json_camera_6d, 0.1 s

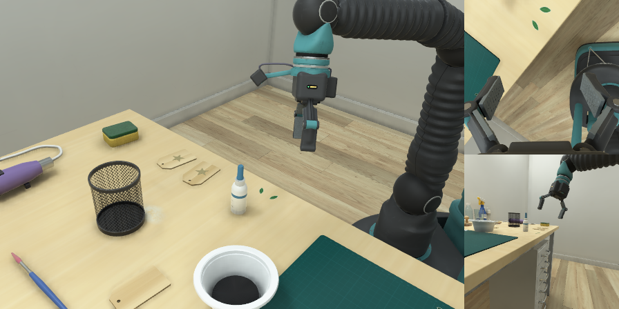R 133 -19 730, -5 97 25, 3 -25 97, 96. Camera 695, 3 -84 -54
{"arm": {"position": [0.133, -0.019, 0.730], "rotation": [-0.998, -0.057, 0.018, 0.032, -0.246, 0.969], "gripper": 0.096}}

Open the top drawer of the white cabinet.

{"arm": {"position": [0.113, -0.006, 0.778], "rotation": [-0.994, -0.086, 0.062, 0.071, -0.103, 0.992], "gripper": 0.096}}
